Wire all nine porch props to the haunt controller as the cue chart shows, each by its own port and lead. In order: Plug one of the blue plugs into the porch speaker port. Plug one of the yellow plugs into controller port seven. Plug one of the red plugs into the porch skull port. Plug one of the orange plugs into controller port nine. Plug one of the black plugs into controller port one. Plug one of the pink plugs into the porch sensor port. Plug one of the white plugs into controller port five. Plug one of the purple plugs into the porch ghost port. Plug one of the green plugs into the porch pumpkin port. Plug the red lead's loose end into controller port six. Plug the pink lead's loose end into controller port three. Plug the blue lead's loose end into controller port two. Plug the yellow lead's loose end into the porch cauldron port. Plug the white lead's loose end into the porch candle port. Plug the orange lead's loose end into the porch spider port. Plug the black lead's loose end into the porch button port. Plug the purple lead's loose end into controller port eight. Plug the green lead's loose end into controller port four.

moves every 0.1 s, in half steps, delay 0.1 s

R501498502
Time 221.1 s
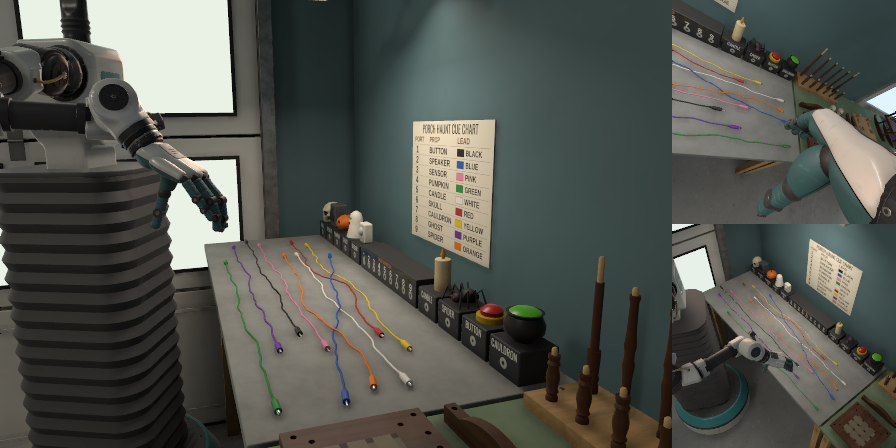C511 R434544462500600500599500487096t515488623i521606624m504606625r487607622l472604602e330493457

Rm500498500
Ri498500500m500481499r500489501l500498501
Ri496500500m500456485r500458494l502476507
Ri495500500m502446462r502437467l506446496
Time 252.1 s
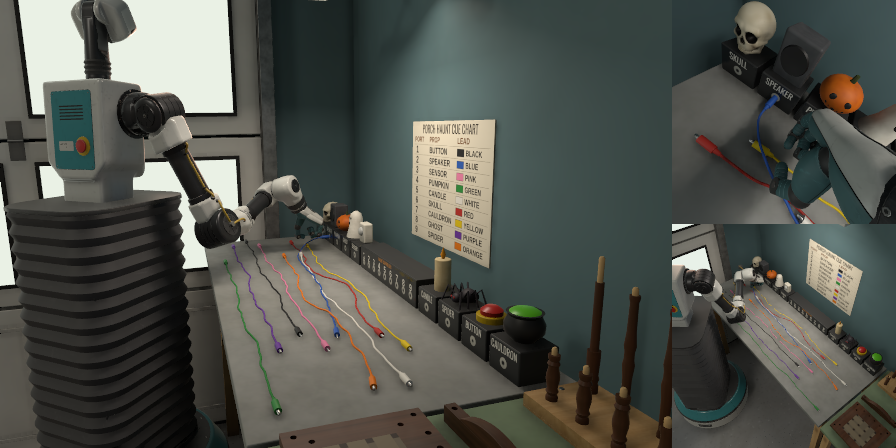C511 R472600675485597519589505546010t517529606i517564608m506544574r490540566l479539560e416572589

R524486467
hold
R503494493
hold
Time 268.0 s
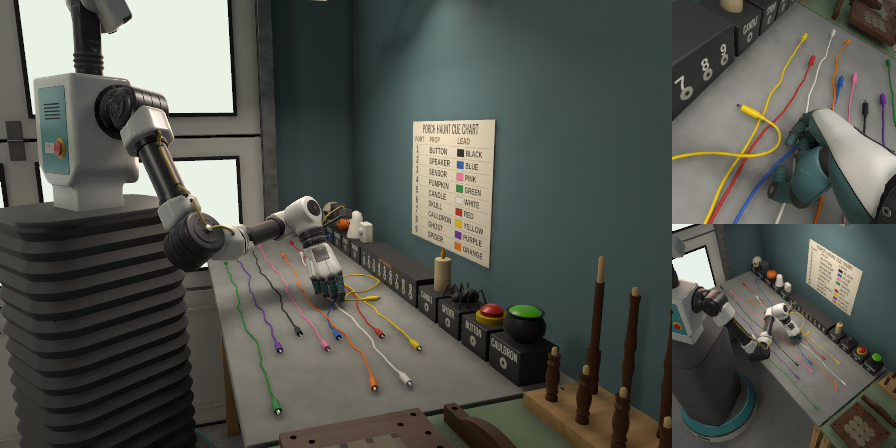C511 R497608547519596521529515405017t517524606i517570608m507543574r490540566l478539560e423561504

R499466503
R498460501
R498458501
R498466501
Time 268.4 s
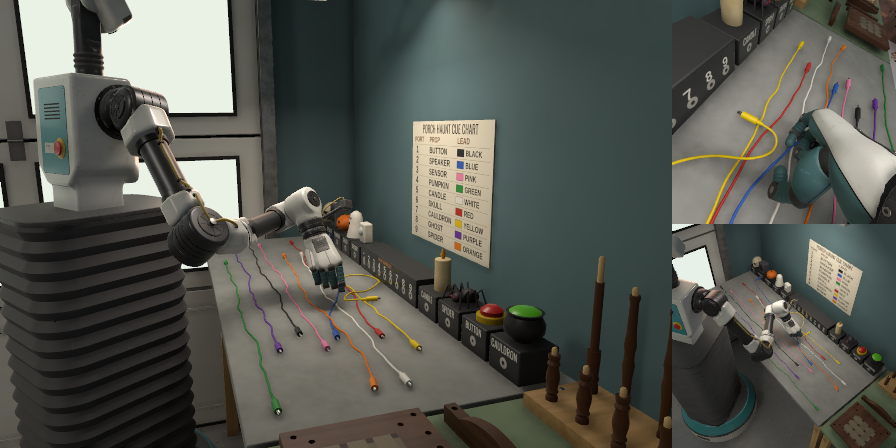C511 R497602548519596521529515405017t517524606i517570608m507543574r490540566l478539560e426558502

R499480503
hold
hold
hold
hold
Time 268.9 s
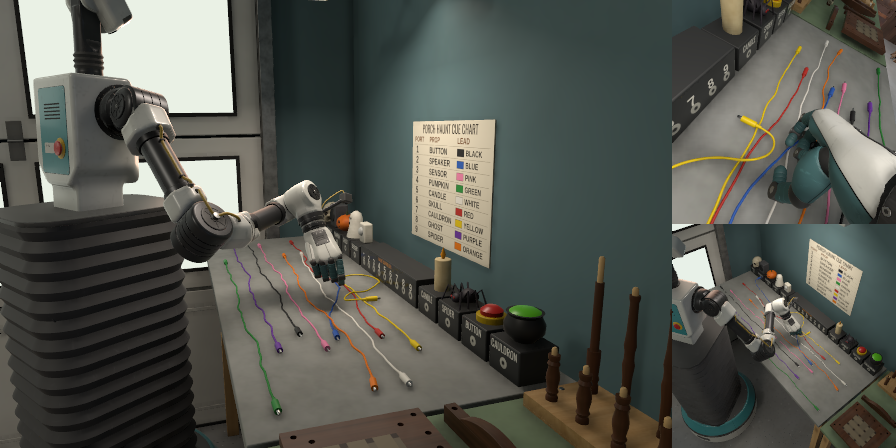C511 R497598548519596521529515405017t517524606i517570608m507543574r490540566l478539560e429555500

hold
hold
R501498502
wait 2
R498496501
hold
R501498502t500505500i500495500
R518502499495494499500t500503499i500497499
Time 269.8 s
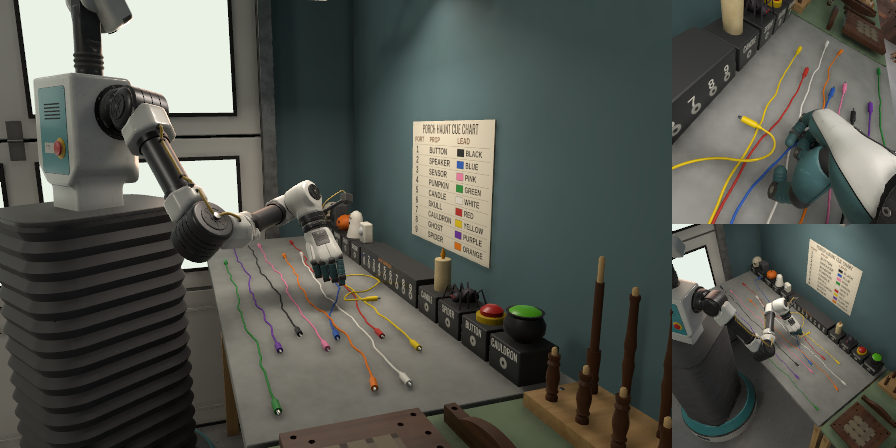C511 R497598548519596521529515405017t517525606i517569608m507543574r490540566l478539560e429555500

R539506495490488495500t500503500i500496500
R559510490484482493500t500501499i500497499m500500499
R569512491481480492500t500505498i501493497m500500497r500500497l501501498
R560510492484482493500t500499500i500499500m499500500r500500501l501500500
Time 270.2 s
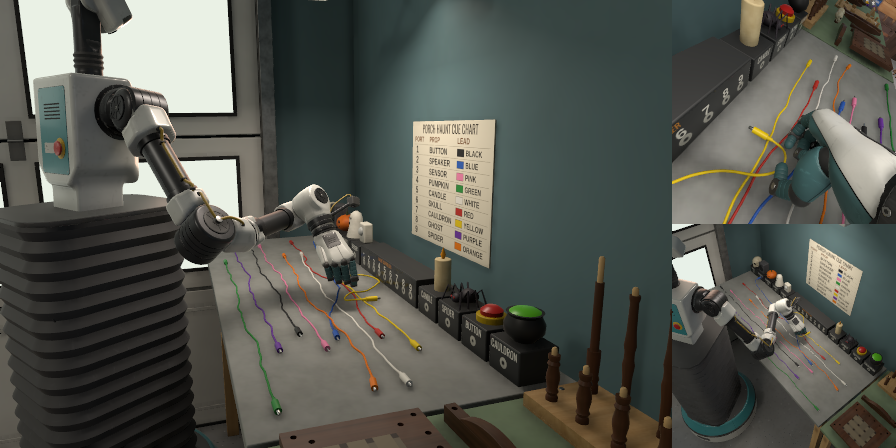C511 R504600546520597517535509407011t517528606i518565607m507543574r490540566l478539560e429558504

R545508494488486496500t501503499i501496499m500500499r500500499l500500499
R523502496493492497500t500499502i499503502m500500502r500500502l500500501
Rr500500501
hold
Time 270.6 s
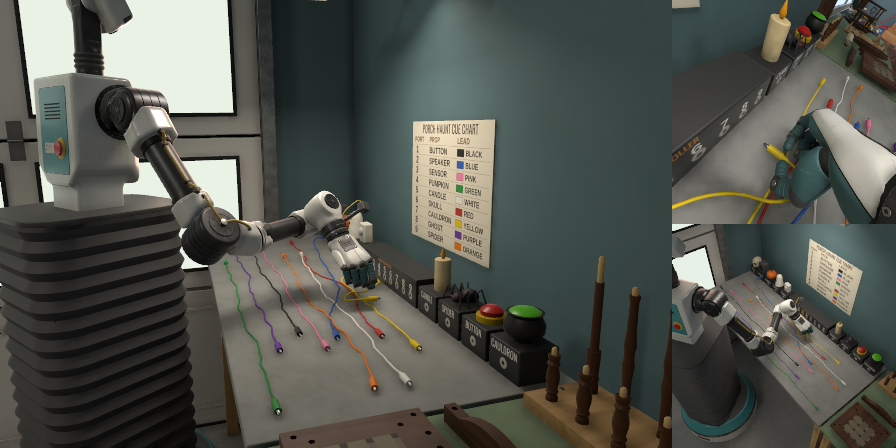C511 R514602545521597511545500410007t518531606i518563607m506543573r490540565l479539559e431560509

hold
R506508494499498498500
R513520487499496498500
R512526486
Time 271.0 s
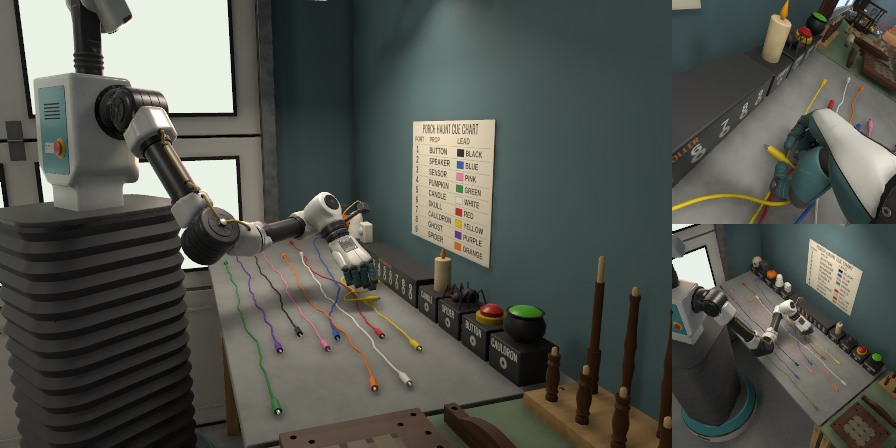C511 R515603544522597511545500411009t517530606i518564608m506543574r490540566l479539559e431560509

R507524489500498500500
R501522497
R497520499
R498518501
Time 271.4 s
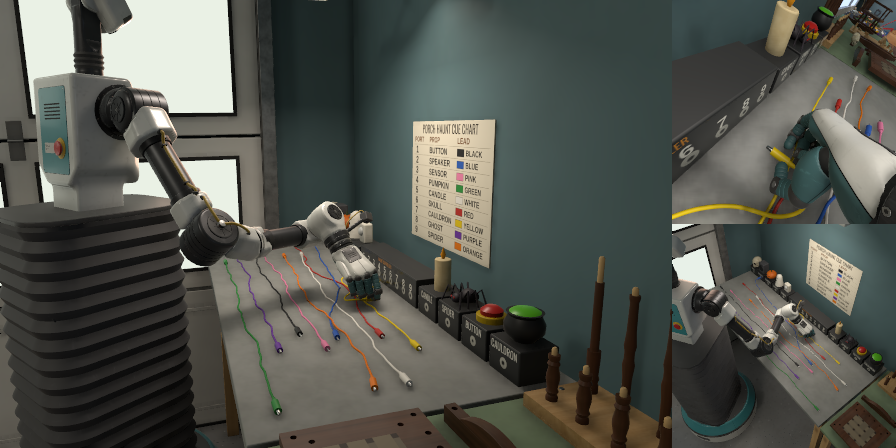C511 R516609542521597511546500411009t517530607i518564608m506543574r490540566l479539559e430560510

R498512501
R498506501
hold
hold
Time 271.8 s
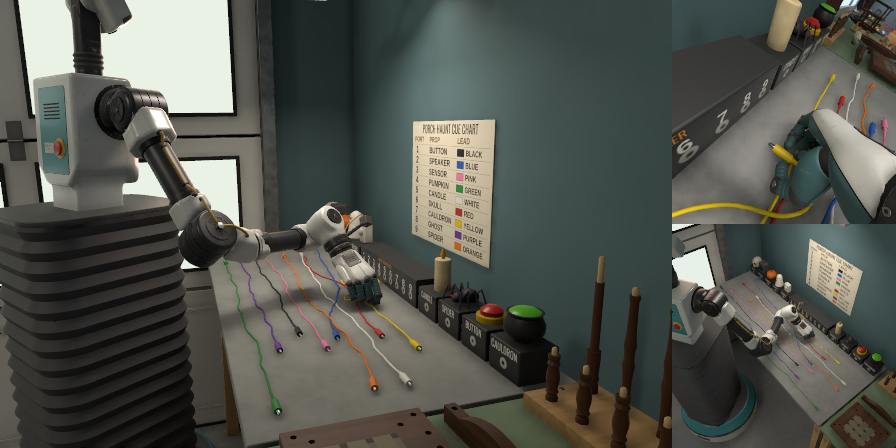C511 R516610542522597511547500412009t517530606i518564608m506543574r490540566l479539559e429561511

Rt500504500i500495500
hold
Ri500495500
Ri501495500
R498502501t500502501
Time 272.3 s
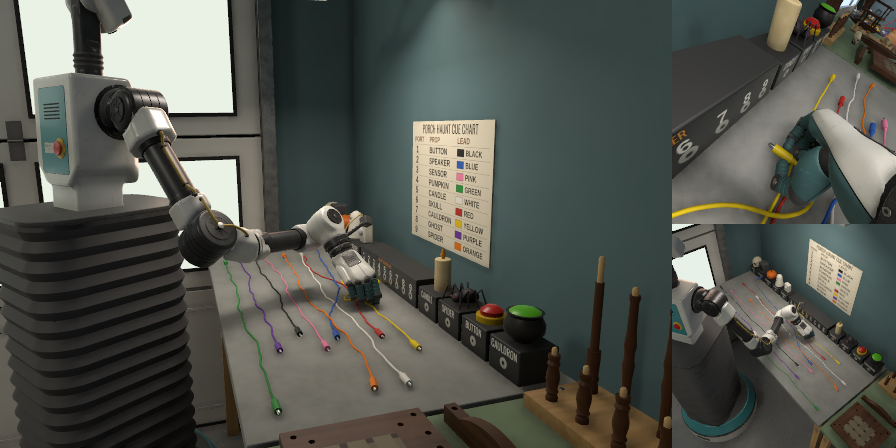C511 R516611542522597511547500412004t518533606i518560607m506543574r490540566l479539559e429561511

Rt500498500i500499500
Rt500502499i500497498m500500499r500500499l500500499
Rt501507497i501493496m500500497r500500497l500500497
Rt501510496i502491495l501500497
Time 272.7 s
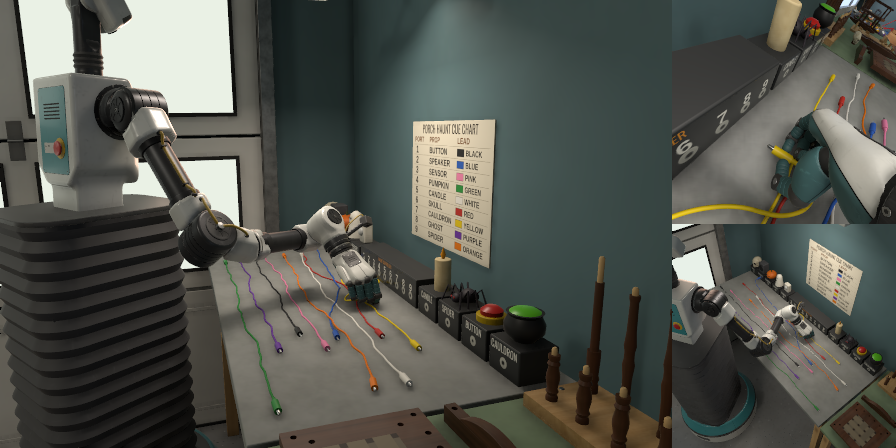C511 R516611542522597511547500411002t517533605i518558607m506543574r490540566l479539559e429561511

Rm500500497r500500497
R498496501t501510496i502490496m500500497r500500497l501501498
R497488499m500500497r500500497l500500498
R500478500t501510496i501490495m500500497r500500497l500500498
